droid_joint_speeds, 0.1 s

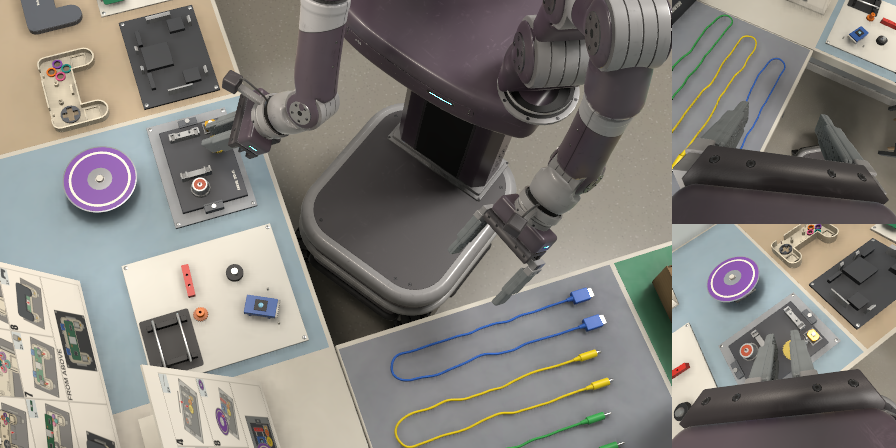R joints -27 -7 82 77 113 -51 145, 402 -193 68, 34 -63 -70, -89 -46 -1, 21. L joints 43 4 36 138 123 41 -3, 342 285 106, 66 -14 -74, -28 -96 -7, 94. Torso joints 685. Base. Camera 938 395 1521, -34 -21 -92, -61 79 4

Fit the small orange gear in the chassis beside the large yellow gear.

[-0.15, 0.43, -0.18, -0.41, -0.23, 0.07, -0.30, 0.78, 0.00, -0.01, 0.00, 0.01, 0.00, 0.00, 0.00, 0.00, 0.000, 0.000, 0.000, 0.00]
